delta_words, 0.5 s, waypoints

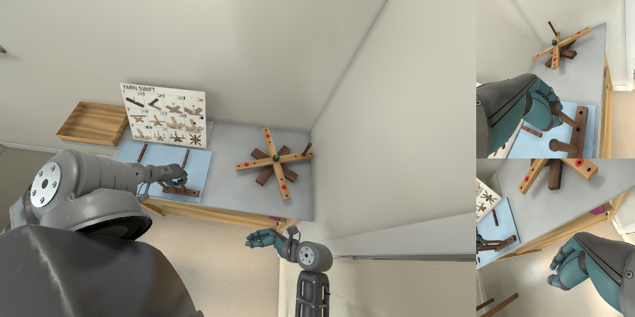R 41 707 49, -94 33 -12, 22 80 55, 10, tips 15 34 125, 21 59 125, 4 59 125, -12 60 122. L -248 739 278, 0 100 0, -85 0 -53, 7, tips 15 -36 124, 24 -59 125, 6 -56 125, -10 -42 57. Base. Head 61 62. Camera 878, 0 88 47, 100 0 0

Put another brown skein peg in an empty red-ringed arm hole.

R away 1t500500499i500500500m500500500r500500500 L right 87 up 16 away 61 ccw 2 close 7t501491497i499505498m500503499r500499499 E500500
